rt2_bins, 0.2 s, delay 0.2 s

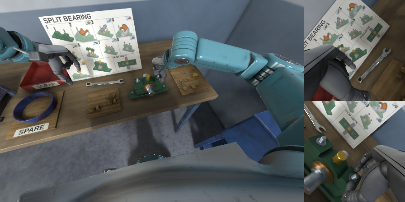R 502 -116 90, 0 0 -100, 97 23 -1, 16, tips 17 25 106, 18 68 107, 6 43 67. L 496 216 180, 0 0 -100, -98 21 0, 40, tips 16 -9 124, 15 -84 126, 6 -43 74. Base. Camera 155 -14 449, 52 -11 -85, -20 -98 0

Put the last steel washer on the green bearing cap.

0 129 126 140 128 128 128 219 128 132 127 128 123 127 128 128 127 128 128 128 128 128 128 150 128 128 128 128 128 128 128 128 128 128 128 128
